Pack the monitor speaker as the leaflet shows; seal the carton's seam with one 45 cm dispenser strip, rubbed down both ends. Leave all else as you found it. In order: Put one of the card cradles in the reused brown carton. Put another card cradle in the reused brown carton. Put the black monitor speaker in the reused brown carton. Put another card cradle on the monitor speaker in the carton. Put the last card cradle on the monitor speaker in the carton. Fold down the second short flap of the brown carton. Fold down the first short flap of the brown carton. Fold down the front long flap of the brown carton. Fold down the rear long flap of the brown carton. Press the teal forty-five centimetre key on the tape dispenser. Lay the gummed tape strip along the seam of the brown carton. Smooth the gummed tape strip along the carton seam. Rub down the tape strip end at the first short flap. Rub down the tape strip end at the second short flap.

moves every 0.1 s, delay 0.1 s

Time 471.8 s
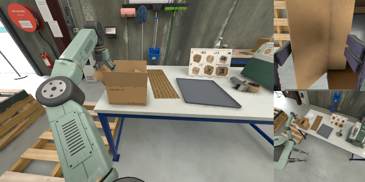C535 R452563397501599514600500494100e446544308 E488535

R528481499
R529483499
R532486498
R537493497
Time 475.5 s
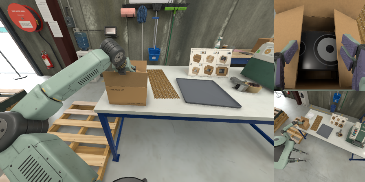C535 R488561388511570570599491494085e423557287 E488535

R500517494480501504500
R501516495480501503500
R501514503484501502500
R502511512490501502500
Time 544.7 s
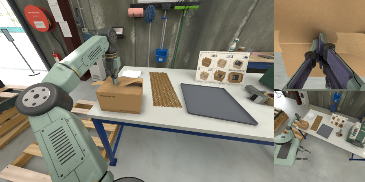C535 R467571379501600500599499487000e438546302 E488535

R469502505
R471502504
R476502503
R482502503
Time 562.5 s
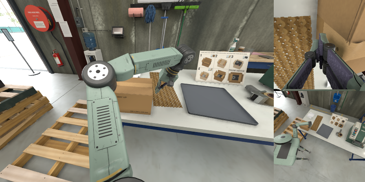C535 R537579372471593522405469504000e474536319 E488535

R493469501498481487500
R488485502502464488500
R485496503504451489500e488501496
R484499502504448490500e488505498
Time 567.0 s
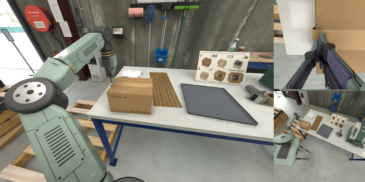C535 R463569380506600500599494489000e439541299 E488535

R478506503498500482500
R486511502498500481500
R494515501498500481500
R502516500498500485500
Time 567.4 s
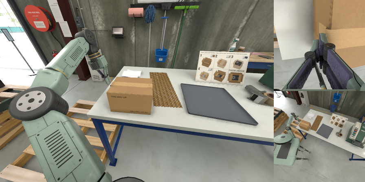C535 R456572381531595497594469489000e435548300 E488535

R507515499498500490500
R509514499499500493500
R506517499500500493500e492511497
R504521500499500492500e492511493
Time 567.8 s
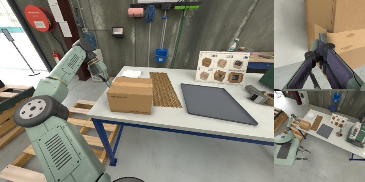C535 R458578381544589495589455490000e432556300 E488535

R501523500499500493500e492513495
R501524500499500495500e493516497
R501525500500500497500e493515497
R501525500
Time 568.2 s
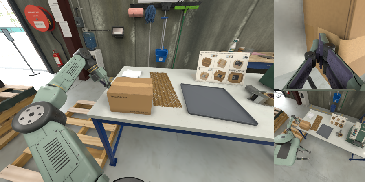C535 R459586380552585494585448491000e429561298 E488535

R501524500
R501521500
R502517500
R501509500
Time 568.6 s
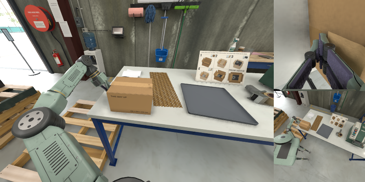C535 R459596380553585494584447491000e427566297 E488535

hold
R501501500
hold
R500500500
R496496500
R492490501
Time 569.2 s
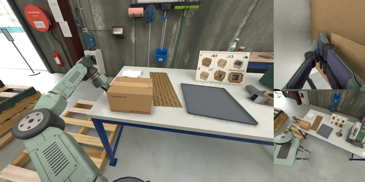C535 R459597380553585494584447491000e426567296 E488535

R488477501500500503500
R488466501501500508500
R492454500502500514500
R496449500502500517500
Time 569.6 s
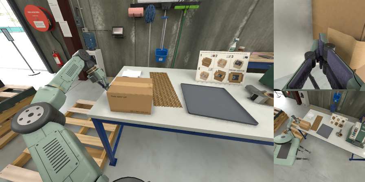C535 R455587381547588495588453490000e428561297 E488535

R501447500503503518500
R505452499504508517500
R518468498507523512500
R530487497510539507500
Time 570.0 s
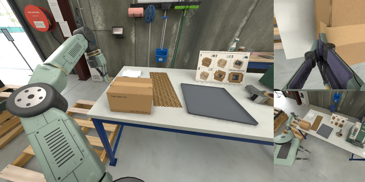C535 R455566380524597497595476481000e437545299 E488535

R538498496511550504500
R540499495511553503500
R541499495509553502500
R540499496508552502500
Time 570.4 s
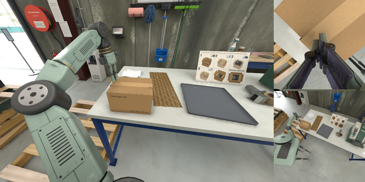C535 R471564379516599498561489421000e439543301 E488535

R540500496508553502500
R540499495508554502500
R540499495507554503500
R540499495506553503500e515500514
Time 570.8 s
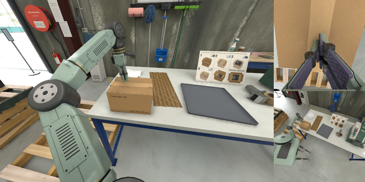C535 R487564377511599499490500401000e443545306 E488535

R540500496505553503500e517492511
R540499496504554503500e519493511
R541499495503555503500
R540499495503553503500
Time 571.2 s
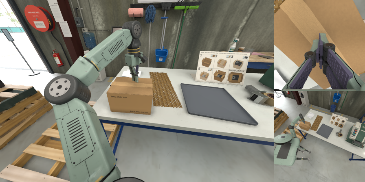C535 R502564375506600499430504428000e450544311 E488535

R539499496502553503500e524500516
R537501496502549503500e523497513
R532508496501536502500e517501510
R523517497501519501500
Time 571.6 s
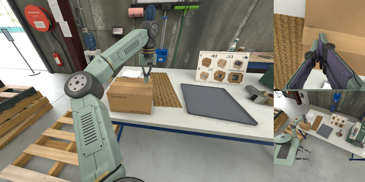C535 R519564373501600500400501501000e459544318 E488535

R512519499500507500500
R505515500
R501508500
hold
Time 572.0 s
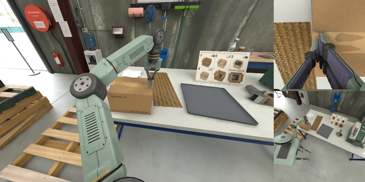C535 R524570373500600500401500511000e461547320 E488535

R501498499
R504494499501500501500
R512495498505500505500
R519497496510499509500
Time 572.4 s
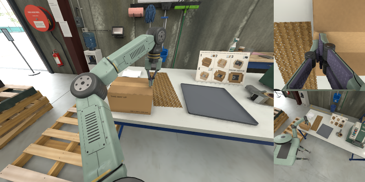C535 R525569372499600501401499512000e462546320 E488535

R521502496513498511500
R518505497515498513500
R511509498514498514500
R505513499511497514500
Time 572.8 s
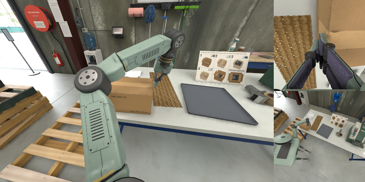C535 R533570371482597519402480508000e467541320 E488535

R498515500507497511500
R494514501503498508500
R493516501501499506500
R497520500500499506500
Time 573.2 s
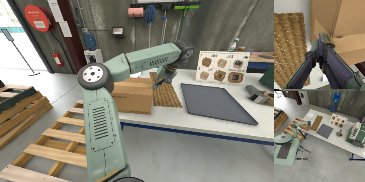C535 R532576371467591527406465502000e471538320 E488535

R499524500500498506500
R500525500500498506500
R500524500
R500523500
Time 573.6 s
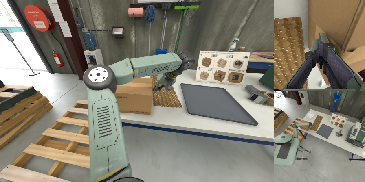C535 R532586371459587526409458500000e473540322 E488535

R499520500
R499516500
R499509500
hold
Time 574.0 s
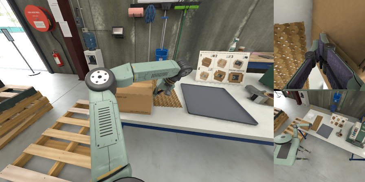C535 R532593371459587526409458500000e472543323 E488535

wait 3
R497501501
R494500501
R491500501
R488500502
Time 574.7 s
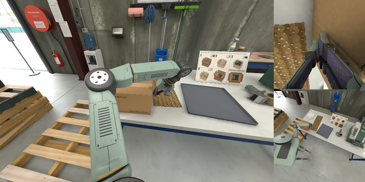C535 R531593371459588526409458500000e471544323 E488535

R489500502
R491500502
hold
R497500500
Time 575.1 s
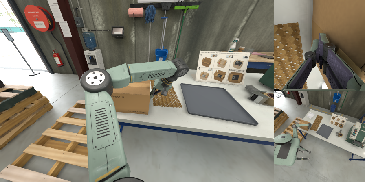C535 R528593372459588526409458500000e469543322 E488535

hold
hold
R503496500
R508491499
R513481498499501497500
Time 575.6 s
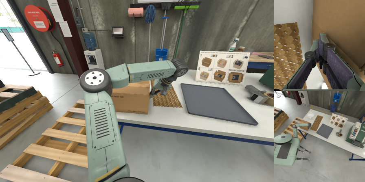C535 R528593372459588526409458500000e469543322 E488535

R514471498498502494500
R510460499496502490500
R507453500495503488500
R504452500495503487500
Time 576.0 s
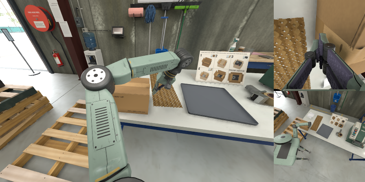C535 R533582371467591524406465503000e471540321 E488535

R504452499496504487540
R505454497500504487540
R506456494504505488540
R507457492506505488540
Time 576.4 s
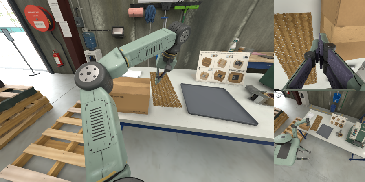C535 R534562371485597521402483509001e469536318 E488535

R507460492507505489540
R506471494506504492540
R503481496504503495540
R502491498502502497540
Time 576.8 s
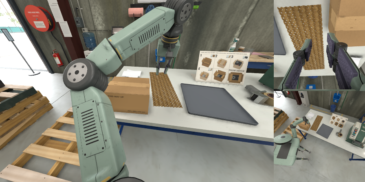C535 R537546368502596530401497515034e466533314 E488535

R501497499501500499537
R500501500500500500500
hold
hold
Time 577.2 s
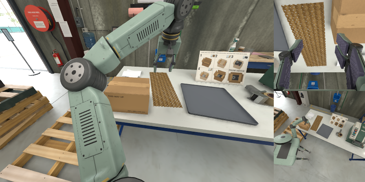C535 R538544367504595531401499516070e465532313 E488535

hold
hold
hold
hold
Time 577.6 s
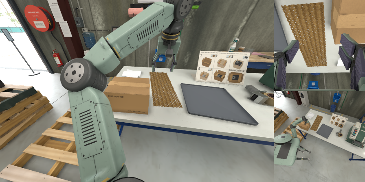C535 R538544367504595531401499517080e465532313 E488535

hold
hold
hold
hold
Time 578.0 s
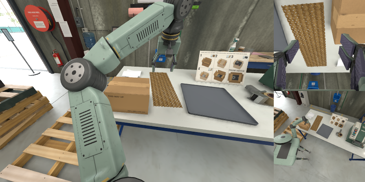C535 R538544367504595531401499517080e465532313 E488535

hold
hold
hold
hold
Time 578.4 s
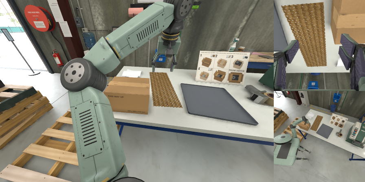C535 R538544367504595531401499517080e465532313 E488535

done
